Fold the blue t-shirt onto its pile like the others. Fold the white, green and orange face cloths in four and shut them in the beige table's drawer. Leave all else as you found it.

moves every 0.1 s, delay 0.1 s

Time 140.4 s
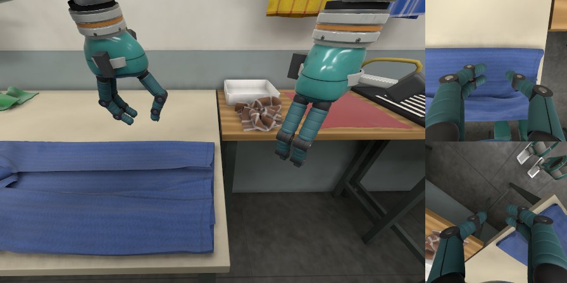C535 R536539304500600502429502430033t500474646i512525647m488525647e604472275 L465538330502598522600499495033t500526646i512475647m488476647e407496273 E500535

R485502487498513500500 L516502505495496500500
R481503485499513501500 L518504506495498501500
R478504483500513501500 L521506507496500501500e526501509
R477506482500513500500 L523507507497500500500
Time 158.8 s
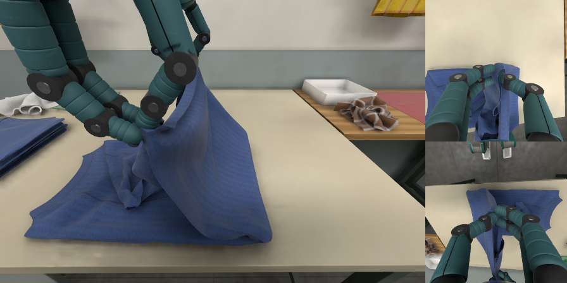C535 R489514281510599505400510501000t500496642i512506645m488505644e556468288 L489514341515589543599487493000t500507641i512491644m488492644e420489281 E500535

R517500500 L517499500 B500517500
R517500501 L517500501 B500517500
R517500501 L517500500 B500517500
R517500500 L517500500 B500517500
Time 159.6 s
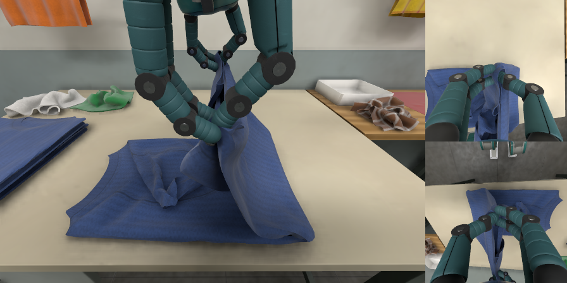C535 R504514281510599506400510501000t500496642i512506645m488505644e571468288 L504514341515589543599487493000t500507641i512491644m488492644e433487284 E500535

R517500501 L517500501 B500517500
R517500500 L517500500e517500501 B500517500
R516500500 L517499500 B500517500
R516500500 L516500500 B500516500
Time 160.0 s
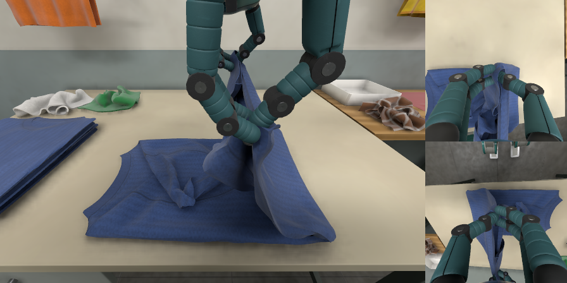C535 R512514281510599506400510501000t500496642i512506645m488505644e579468286 L511514341515589543599487493000t500507641i512491644m488492644e440486285 E500535

R516500501 L515500500 B499516500
R516500501 L516500500 B499516500
R515499500 L516499500 B500516500
R515500500 L515500500 B500515501
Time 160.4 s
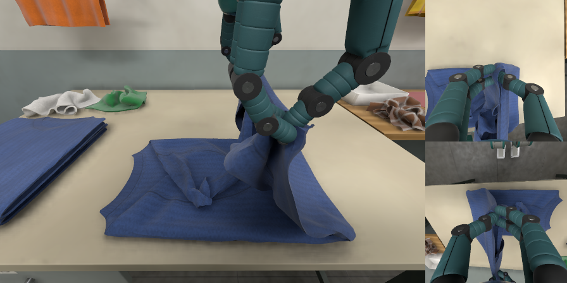C535 R519514281510599505400510501000t500496642i512506645m488505644e586468284 L519514341515589543599487493000t500507641i512491644m488492644e446485285 E500535

R515501501 L514501501 B500514501
R514500500 L514500500 B500514500
R514499500 L514499500 B500514500
R513500500 L513500500 B500514500
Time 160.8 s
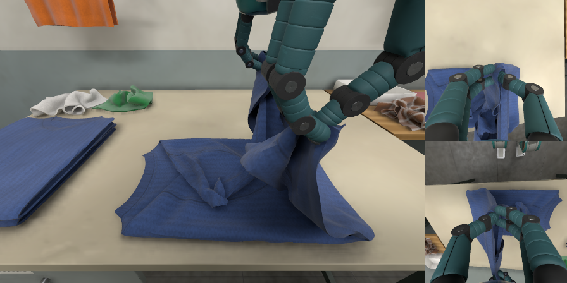C535 R525514281510599505400510501000t500496642i512506645m488505644e593468282 L525514341515589543599487493000t500507641i512491644m488492644e452483285 E500535

R512500501 L513500500 B500513500
R513500501 L513500500 B499512500
R513500500 L512500500 B499512500
R512500499 L512499500 B500512500
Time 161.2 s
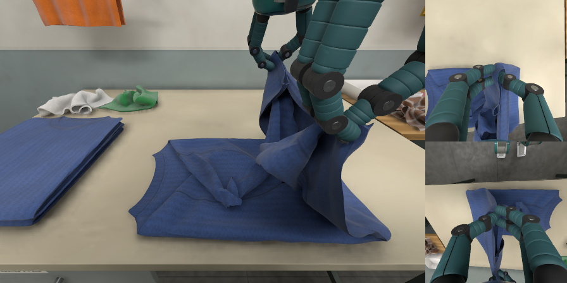C535 R531514282510599505400510501000t500496642i512506645m488505644e599468279 L531514341515589543599487493000t500507641i512491644m488492644e457481285 E500535

R510500500 L511499500 B500511500
R509500501 L509500501 B500510500
R510500500 L510500500 B500510500
R510500500 L510500500 B500509500
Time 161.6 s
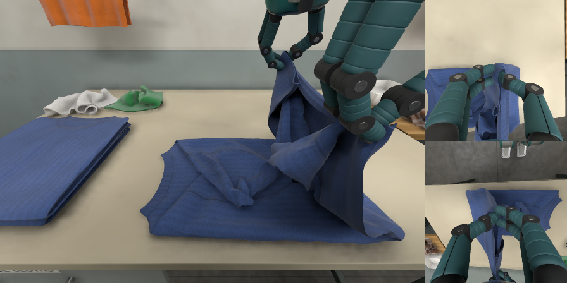C535 R536514282510599505401510501000t500496642i512506645m488505644e603468276 L535514342515589543599487493000t500507641i512491644m488492644e462480284 E500535

R508500500 L508500500 B500509500
R508500500 L508500500 B500508500
R507500501 L507500500 B500507500
R507500501 L507500500 B500506501
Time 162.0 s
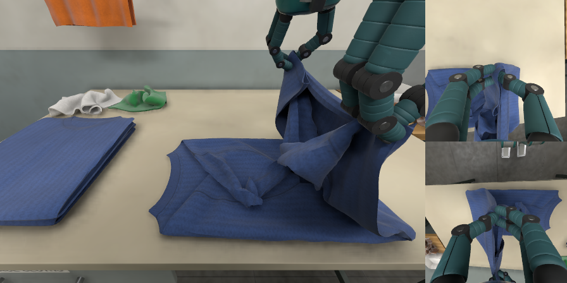C535 R539514282510599505400510501000t500496642i512506645m488505644e607467274 L539514342515589543599487493000t500507641i512491644m488492644e466478283 E500535

R506500500 L507500500 B500506501
R505500500 L505500500 B500506500
R505500500 L504500500 B500505499
R504500500 L503500500 B500504500
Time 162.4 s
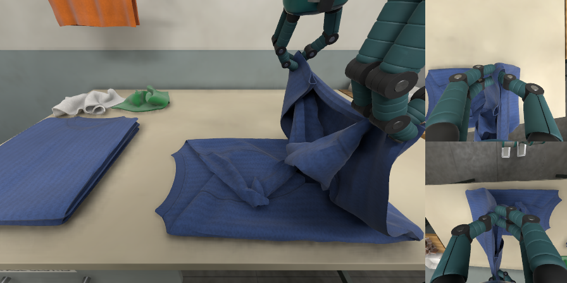C535 R542514282510599505401510501000t500496642i512506645m488505644e609467272 L541514342515589543599487493000t500507641i512491644m488492644e468477283 E500535

R503500500 L504500500 B500503500
R503500500 L503500500 B499502500
hold
L501499500 B500501500
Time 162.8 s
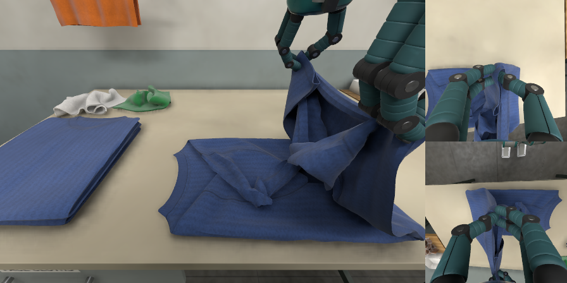C535 R543514282510599505401510501000t500496641i512506645m488505644e610467271 L543514342515589543599487493000t500507641i512491644m488492644e470477282 E500535

hold
R500500501
hold
L500500499
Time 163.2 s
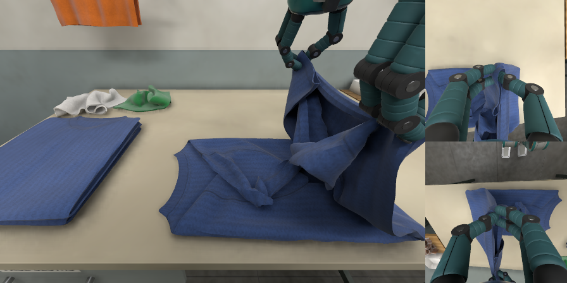C535 R543514282510599505401510501000t500496641i512506645m488505644e611467271 L543514342515589543599487493000t500507641i512491644m488492644e470476282 E500535

hold
hold
Rm500482491
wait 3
Rt500519488
hold
R497502500500500499500 L497502500499500499500
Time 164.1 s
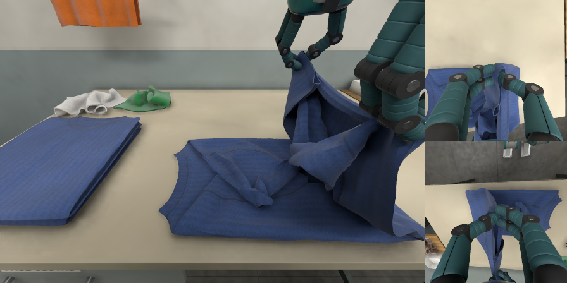C535 R543514282510599505401510501000t500496642i512505645m488505645e611467271 L543514342515589543599487493000t500507641i512491644m488492644e470477282 E500535

R493505500500500498500e491497507 L493505500499501498500
R488508500499500497500e485493511 L488508501498501497500
R485511501499500496500e479491514 L484510501497501497500
R483512501499500495500e476491515 L482511502496502496500
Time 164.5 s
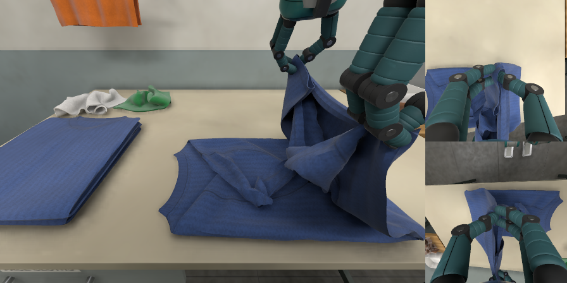C535 R540516282513599505401513501000t500496642i512505645m488505645e607466274 L540516342518589542598484493000t500507641i512491644m488492644e465479283 E500535

R483512501499500495500e474490515 L482512502496502496500
R483512501499501495500e474490514 L483512501497502496500
R484513500499501495500e473496513 L483513501496502496500
R484512500500500495500e473497511 L483512502496501496500
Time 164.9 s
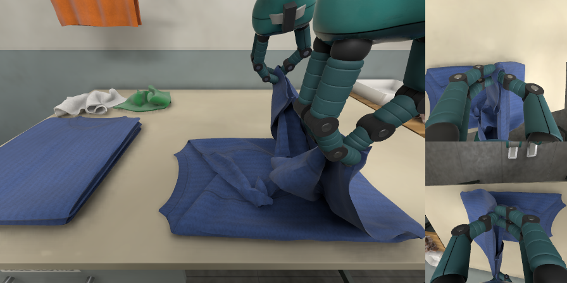C535 R533521282521598503402521501000t500496642i512505645m488505645e595461281 L533522342524590536597478491000t500507641i512491644m488492644e456485284 E500535

R483512501500500495500e472495510 L483512501496501496500
R483512501499500495500e471498509 L483512501497502496500
R483513501499500495500e472504508 L482513502497502496500
R484513501499500495500 L483513501496502496500
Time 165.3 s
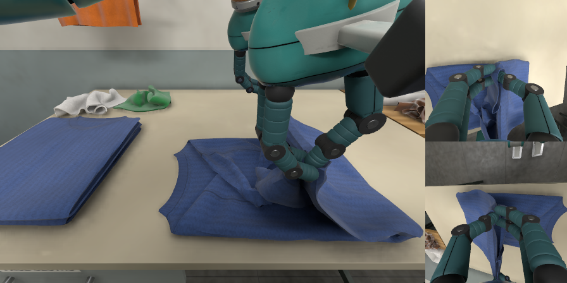C535 R526527283529596502404529501000t500496642i512505645m488505645e583460285 L525527342530590531595472490000t500507641i512491644m488492644e448491283 E500535

R484513501499500495500 L482512501496501496500
R483513500499500495500e471503504 L483513501496501495500
R483513500499500495500e469496503 L483513502496502495500
R483513501500500496500e471498502 L483513502497502496500
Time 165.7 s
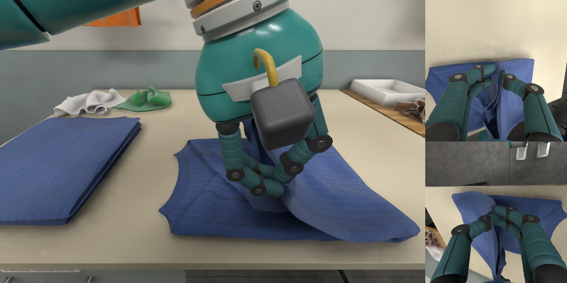C535 R519533283537593500407537501000t500496642i512505645m488505645e570463288 L517533343537590524593465490000t500507641i512491644m488492644e440495281 E500535

R483514501500500496500 L483513501497501497500
R483513501500500496500 L483513501497500497500
R484513500500500497500 L483512502498500496500
R484513500500500497500 L483514501497501496500
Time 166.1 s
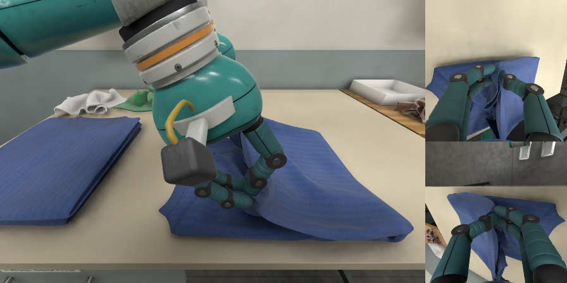C535 R511538284543590499410543501000t500496642i512505645m488505645e558465288 L510539343542589520591459490000t500507641i512491644m488492644e434499279 E500535

R484513500500500497500 L483513501497501496500
R483514501501500497500 L483513501497500496500
R483514501501500496500 L484513501498500497500
R483513501500500496500 L483514501498501497500
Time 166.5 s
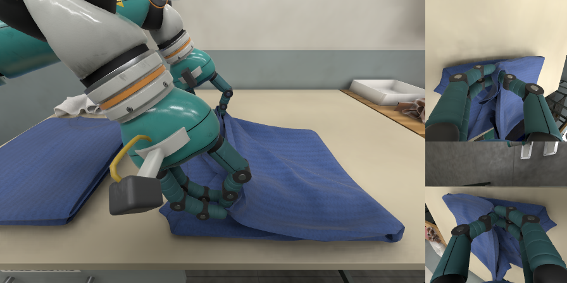C535 R504544284547588499412547501000t500496642i512505645m488505645e547469287 L503545343548587515588453491000t500507641i512491644m488492644e429503277 E500535

R484513500500500497500 L483514501497501496500
R484514500500500497500 L483514501497500496500
R484514501500500497500 L484513501497500496500
R486512501500499497500 L486512501498501497500
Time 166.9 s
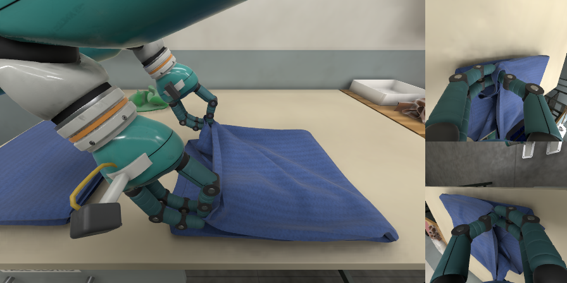C535 R497550284553585499415553501000t500496642i512505645m488505645e536475284 L496551343552584511585448493000t500507641i512491644m488492644e425506274 E500535

R489509500501499497500 L489509501498501498500
R492507500 L492507501
R494505500500500499500i500482490 L495505500499500499500
R496503500 L497503500
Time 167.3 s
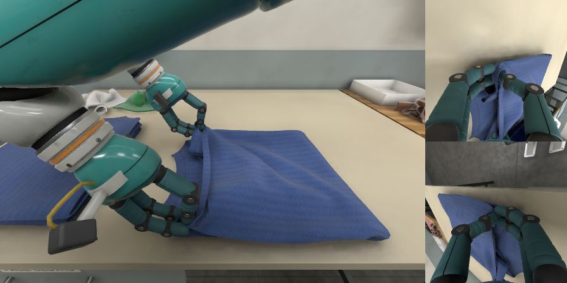C535 R492555284556583500417556501000t500496641i512505645m488505645e528478280 L491555344555583508583445493000t500507641i512491644m488492644e424507273 E500535

hold
hold
hold
hold
hold
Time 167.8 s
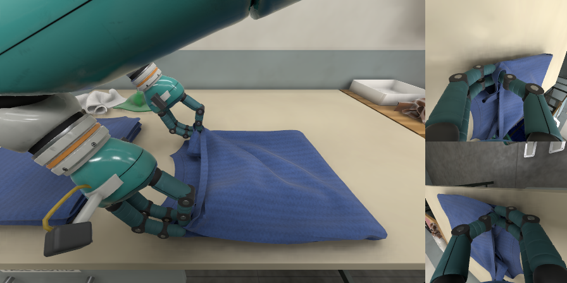C535 R491555284557582499418557500000t500496641i512505645m488505645e527479279 L490556344556582508583444494000t500507641i512491644m488492644e423507273 E500535

hold
R498500501 L498500500499500499500
R495501501 L495501500
R492502500 L492503500
R490503499500500499500 L490503499499500500500
R489503499 L490503500498500499500
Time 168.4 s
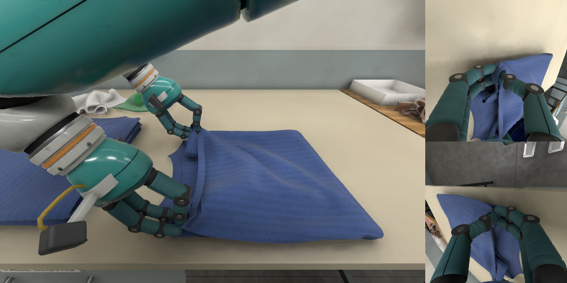C535 R489556285557582499418557501000t500496641i512505645m488505645e525480278 L488557344557582507582444494000t500507641i512491644m488492644e422507272 E500535

R489503500 L490503500
R489503500 L489503500499500500500
R489503500 L490502499498500500500
R491502500500500499500 L492502499
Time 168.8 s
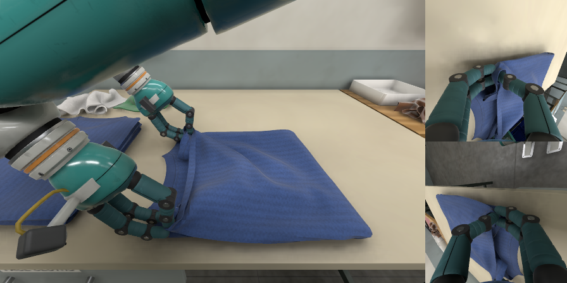C535 R485557284558582499418558500000t500496641i512505645m488505645e519481274 L483558343557582505582443495000t500507641i512491644m488492644e421508272 E500535

R493502500 L493502500
R495502500 L495502500499500499500
R496501500 L496501500
hold
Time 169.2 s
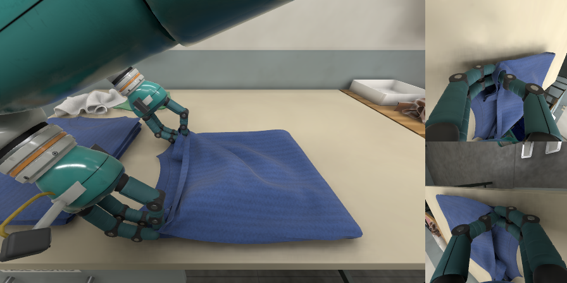C535 R481558284558581499419558501000t500496641i512505645m488505645e515483271 L480559343558581504581442496000t500507641i512491644m488492644e420507272 E500535

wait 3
Rt500517490i500484492m500484492
Rt500507497i500492497m500493497 Lt500482491i500515493m500514493
R499500501t500495502i500503500m500503500 L499500500500500501500t500485493i500512495m500512495
R499500501500500501500t500489504i500508502m500509502 Lt500487494i500511495m500511495
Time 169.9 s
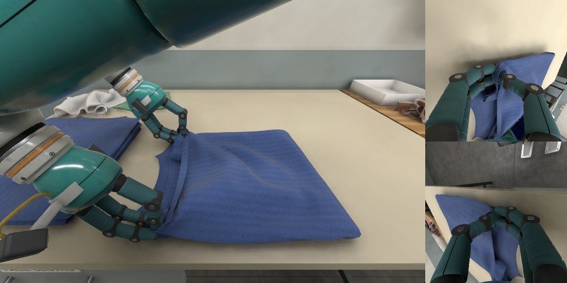C535 R481558284558581499419558500000t500496642i512506645m488505645e514483271 L480559343558581503581442497000t500507642i512491644m488492644e419507272 E500535

R498499500t500487504i500510501m500511501 L498499500t500492496i500508497m500507497
R498499500t500489503m500509501 L498499500t500503501i500499500m500498500
R498499500i500506500m500506500 L498499500500500501500t500510503i500493502m500492502
R498499499500500501500t500496500i500504500 L498499500t500511504i500492502m500491502
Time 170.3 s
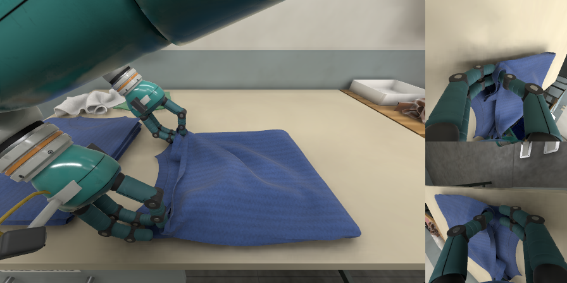C535 R480558285557582499418558500013t500484646i512514647m488515646e514483270 L479558343557582504582443497000t500508642i512491645m488491645e419507272 E500535

R497498499t500496499i500504500m500504500 L497498500t500513503i500490502m500489502
R496498500500500501500i500504500 L496498500500500501500t500506501i500495501m500494501
R492495500500500504500t500497500m500504500 L492495498500500504500t500504500i500495500m500495500e496500499
R487491500500500507500t500497500i500503500m500503500 L488491497500500507500t500502500
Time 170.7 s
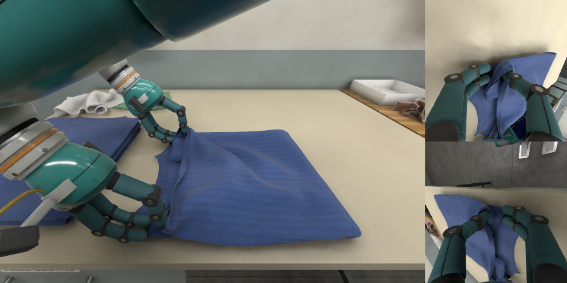C535 R479557284556583499417556501022t500479645i512519647m488519646e514482270 L478558343556583504583444497023t500521646i512482647m488481647e418507272 E500535

R489487501501500508500e507486509 L489488496500499508500t500502500i500497500m500497500
R494486500500500509500t500498500i500502500m500502500e514484513 L493486496501499509500t500502500i500497500
R499487500500500511500i500502500 L498487496501500511500
R502487501500500512500t500498500i500502500m500502500 L501487498501499512500t500502500i500498500m500498500
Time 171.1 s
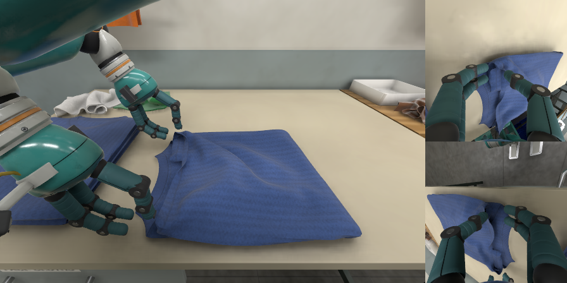C535 R474552284546589500411546501028t500477645i512522647m488522646e517477274 L473553341546589505589454497028t500523646i512478647m488478647e415504272 E500535

R505486501499500513500t500499500 L503486498501499513500
R507484501499500513500t500498500i500502500m500502500 L503483497502499513500t500502500i500499500m500498500
R508482501500500512500t500499500i500501500 L503482497502499512500
R509482501500501511500t500499500i500501500 L504482497501499512500i500499500
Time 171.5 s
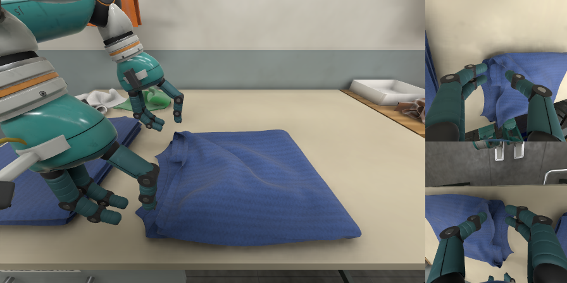C535 R476546285528596500404528500031t500475645i512524647m488524646e531472282 L473546341528596508596472497031t500525646i512476647m488476647e415499275 E500535

R508484501500501510500 L504483498501500510500
R507488501499500508500 L504487499501500508500
R505491500499500505500 L503490499500500505500
R503493500500500503500 L502493499500500503500
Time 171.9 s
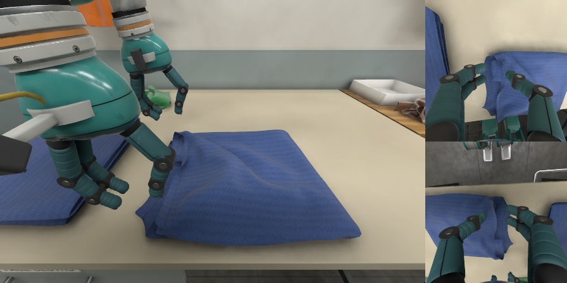C535 R479539285513599500401513501033t500474645i512524647m488525646e544469286 L474539340513599510599487498033t500526646i512476647m488476647e418493279 E500535

L501496499500500502500
hold
R500500500
hold
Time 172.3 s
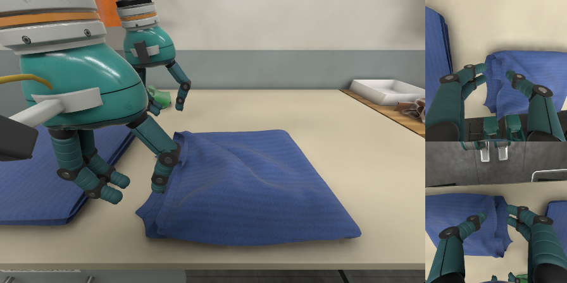C535 R479537285510599500401510501033t500474645i512524647m488525646e547469287 L475537339510599510600490498033t500526646i512476647m488476647e420491280 E500535

hold
B500500495
B500499485
B501499474
B501499463
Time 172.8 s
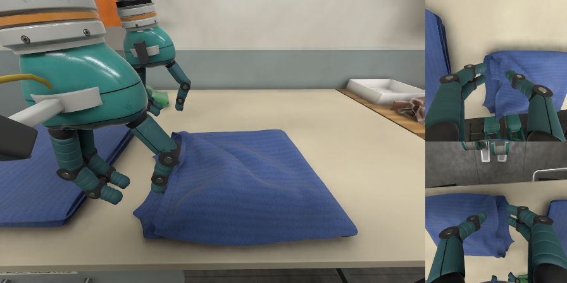C535 R479537285511599500401511501033t500474645i512524647m488525646e547469287 L475537339510599510600490498033t500526646i512476647m488476647e420492280 E500535

B501498454
B501497446
B501497439
B501497433
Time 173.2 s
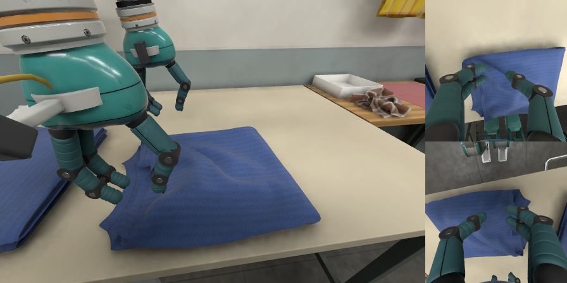C535 R480537285511599500401511501033t500474645i512524647m488525646e547469287 L475537339510599510600490498033t500526646i512476647m488476647e420492280 E500535

B502497428
R500500500 B502497424
B501497422
B501497422
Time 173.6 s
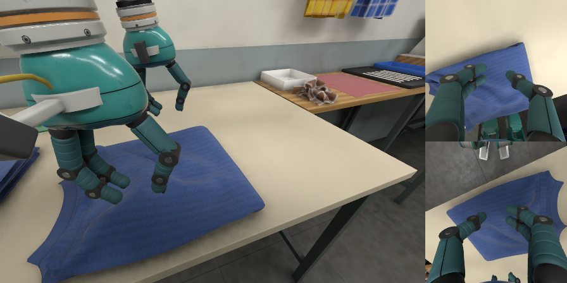C535 R480537285511599500401511501033t500474645i512524647m488525646e547469287 L475537339510599510600490498033t500526646i512476647m488476647e420491280 E500535

B502497424
B502497426
B501497430
B501497436
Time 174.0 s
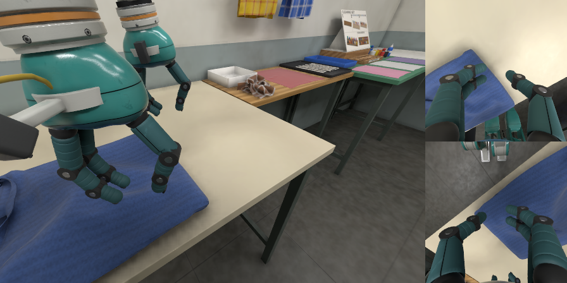C535 R480537285510599500401510501033t500474645i512524647m488525646e547469287 L475537339510599510600490498033t500526646i512476647m488476647e420491280 E500535

B501498443
L500500500 B501498451
B501498460
B501499469
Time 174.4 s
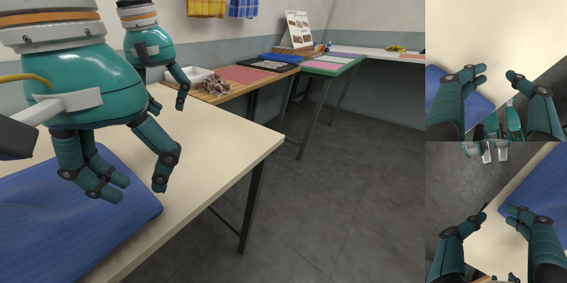C535 R480537285510599500401510501033t500474645i512524647m488525646e547469287 L475537339510599510600490498033t500526646i512476647m488476647e420491280 E500535

B500499479
R500500500500500500500 B500500490
hold
R499500500
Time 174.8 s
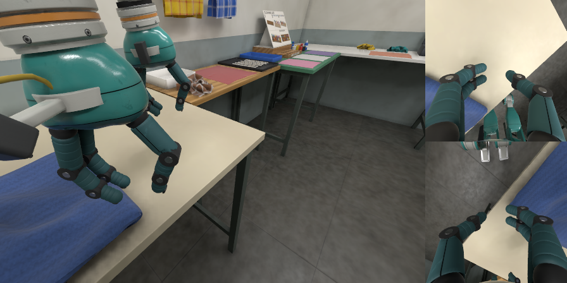C535 R480537285510599500401510501033t500474645i512524647m488525646e547469287 L475537340510599510600491498033t500526646i512476647m488476647e420492280 E500535

hold
hold
R499501500500497501500t500499500i500501500m500501500 L495501498499497501500t500501500i500499500m500499500
R497502501499495502500 L489502497498494502500
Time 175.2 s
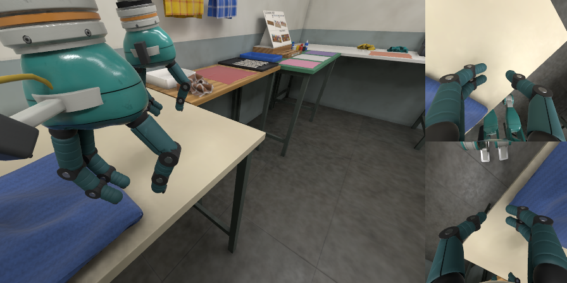C535 R479537285510599500401510501033t500474645i512524647m488525646e547469287 L475537340510599510600490498033t500526646i512476647m488476647e420492280 E500535

R496503502498492503500 L482503496498492503500
R495503503498489504500t500498500i500502500m500502500 L478504494497490503500t500502500i500498500m500498500
R495504503498488505500t500499500 L476504493496488504500
R495504503498488505500t500498500 L476504493497488504500
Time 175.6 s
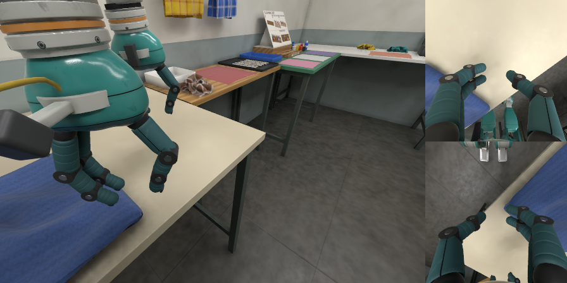C535 R478539286506600499401506488035t500473645i512526647m488526647e548470287 L468539337505600507599494510035t500527646i512475647m488475647e416492278 E500535

R495504503498489505500t500499500 L476504494497488504500
R494504503498489505500t500499500i500501500m500501500 L476504494496488504500t500501500i500499500m500499500
R494504503498488505500t500499500 L476504494496488504500
R495504503499488505500i500502500m500501500 L476504493496488504500t500501500i500498500m500498500
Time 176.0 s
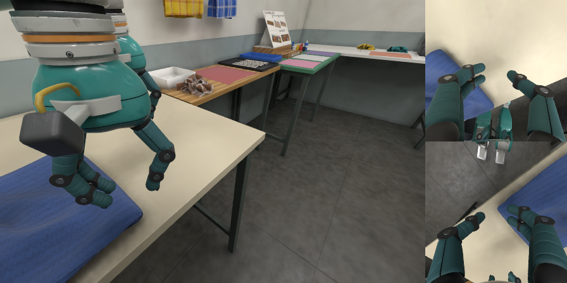C535 R475540287499600496404498471038t500472646i512527647m488527647e550473287 L457540334498600503596501529038t500528646i512473647m488473647e411492276 E500535

R495504503499489505500t500499500i500501500m500501500 L476504493497488504500
R495503503498489504500t500499500i500501500m500502500 L476504494497488504500t500502500e487493496
R495503503498488504500t500499500i500501500 L476504494496488504500e487488498
R494504503498488505500t500498500 L475503494496488504500i500499500m500499500e488488498
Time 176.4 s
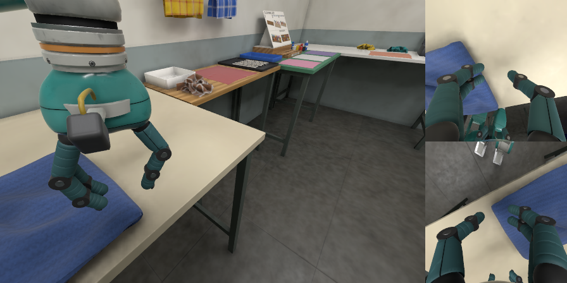C535 R473542288493599492411490455040t500471646i512528647m488528647e550475287 L446542331492600497589509546041t500529646i512471647m488471647e406491274 E500535

R494505502498488505500i500501500 L475505493496488504500e489494496
R494504502498488505500i500502500m500501500 L476504494497488504500t500501500i500498500m500498500e491497496
R494504503498489505500 L476505494497488504500e491495496
R495503503498489504500t500499500m500501500 L476504494496488504500e491491497
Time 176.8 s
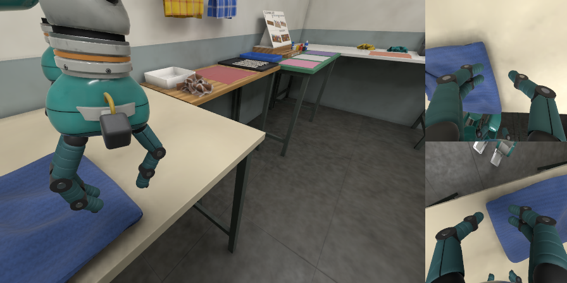C535 R470544289488598487422482439043t500469646i512529647m488529647e550478286 L435544328487599489578517560043t500531646i512471647m488471647e401488273 E500535

R496503503499490503500m500501500 L480503495497490503500
R497503502499492503500 L484503496498492503500
R497502501499495503500 L489502497498495502500
R498501501499497502500 L492501498499496501500
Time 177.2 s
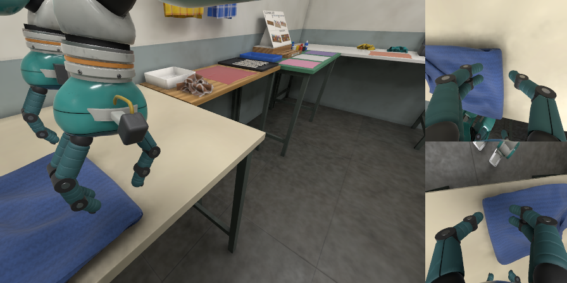C535 R468545290485597483434477429045t500468646i512530647m488530647e550480286 L426545326484597483567523571045t500531646i512469647m488469647e398486271 E500535

hold
R500500500500499500500 L498500499
hold
L500500500
